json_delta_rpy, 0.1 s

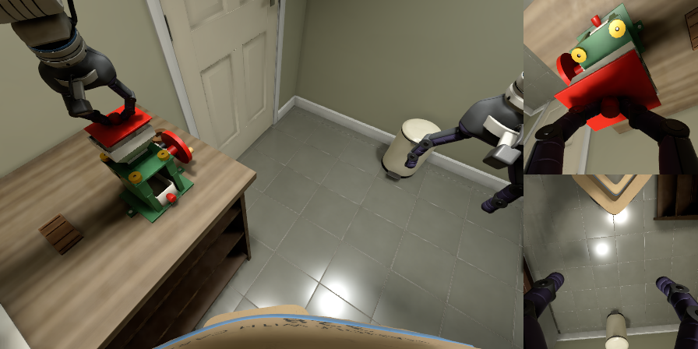R 270 -336 256, 0 0 -100, 78 62 0, 104, tips 0 -61 146, 0 60 147. L 488 228 266, 26 8 -96, -29 96 0, 16, tips 0 16 146, 0 -17 146. Base. Camera 90 -10 572, 59 -7 -80, -13 -99 0

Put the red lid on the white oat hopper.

{"right": {"grip": 0.83}, "left": {"position": {"x": -0.9, "y": 1.2, "z": -1.0}, "grip": 0.01}}
